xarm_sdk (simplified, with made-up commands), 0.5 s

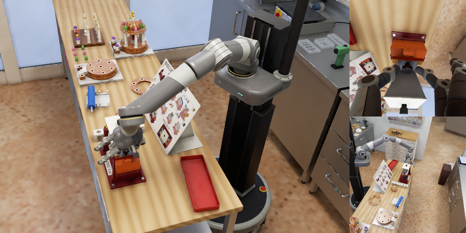R 737 -20 194, -14 -34 -93, 93 -36 0, 39, tips 0 -32 176, 30 110 168, 0 30 179, -30 110 168. Base. Camera 1413 927 1333, -54 -55 -64, -74 67 5
arm.set_servo_cartesian([737.3, -20.2, 194.1, -179.8, 21.8, 68.9])
arm.set_gripper_position(217)
arm.move_thumb(0.0, -32.0, 175.9)
arm.move_index(30.3, 109.9, 168.4)
arm.move_middle(0.0, 30.2, 178.5)
arm.move_ring(-30.3, 109.9, 168.3)
base.move(0.0, 0.0, 0.0)

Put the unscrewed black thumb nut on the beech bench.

arm.set_servo_cartesian([737.8, -22.0, 193.8, -179.6, 22.0, 41.8])
arm.set_gripper_position(225)
arm.move_thumb(0.0, -33.3, 175.8)
arm.move_index(30.3, 123.0, 158.4)
arm.move_middle(0.0, 30.8, 177.6)
arm.move_ring(-30.3, 123.5, 158.2)
base.move(-0.1, 0.0, 0.0)
